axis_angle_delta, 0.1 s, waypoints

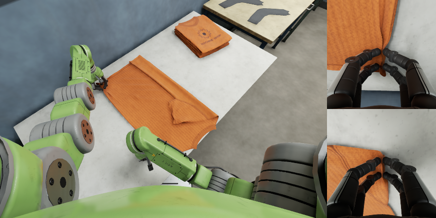R 232 78 20, 0 0 -100, -37 93 0, 1, tips 18 -8 148, 18 9 149, -18 10 148, -18 -7 148. L 631 377 17, 1 0 -100, -70 71 -1, 3, tips 19 9 147, 18 -9 147, -18 -11 146, -18 10 147. Base. Head 0 63. Camera 96 1 772, 45 0 -89, 0 -100 0

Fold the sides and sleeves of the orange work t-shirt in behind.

right position: 0.1 0.0 0.0; gripper: 0.0; thumb: 0.0 0.2 -0.2; index: 0.0 -0.4 -0.2; middle: 0.0 -0.6 -0.2; ring: 0.0 0.3 -0.2
left position: 0.0 0.0 -0.2; rotation: 0.88 -0.46 0.11 0.1; gripper: 0.0; thumb: 0.0 -0.4 0.0; index: 0.0 0.6 0.0; middle: 0.0 0.4 0.0; ring: 0.0 -0.4 0.0
base: 0.0 0.0 0.0
